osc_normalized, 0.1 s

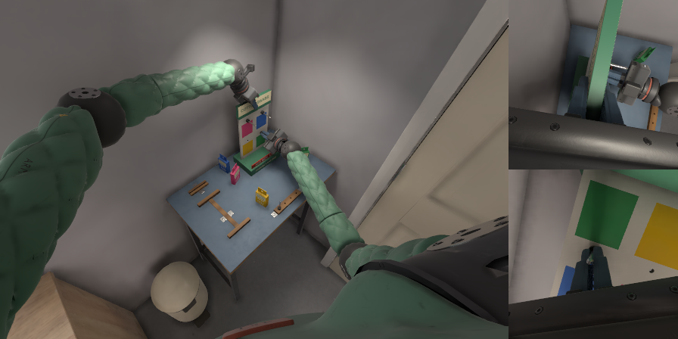R 927 -419 929, 95 18 -25, -29 81 -51, 4. L 937 -366 1105, 17 -46 -87, -94 -34 0, 15. Base. Head -23 49. Camera 136 -35 1693, 60 -25 -76, -39 -92 0

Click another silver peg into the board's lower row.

[0.001, -0.003, 0.000, 0.000, 0.000, 0.000, 0.60, 0.000, 0.000, 0.000, 0.000, 0.000, 0.000, 1.00, 0.000, 0.000, 0.000, 0.000, 0.000]
